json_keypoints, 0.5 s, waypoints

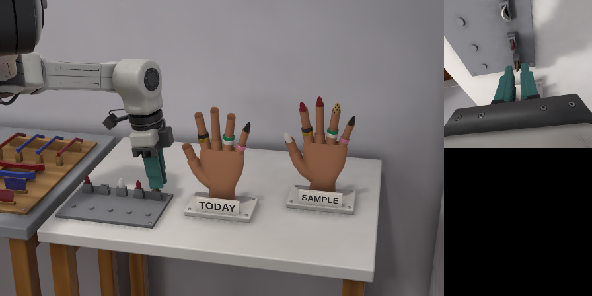R 890 33 46, 1 -14 -99, 100 8 0, 14. Base. Camera -385 -508 711, 88 27 -39, 30 -95 0
{"arm": {"points": [888.7, 49.8, 164.3, 872.5, 31.4, 45.6, 906.9, 34.0, 45.5]}, "base": [0.0, 0.0, 0.000]}

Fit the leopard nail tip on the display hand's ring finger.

{"arm": {"points": [889.0, 49.8, 164.0, 879.7, 32.0, 45.3, 900.1, 33.6, 45.2]}, "base": [0.1, 0.0, 0.000]}
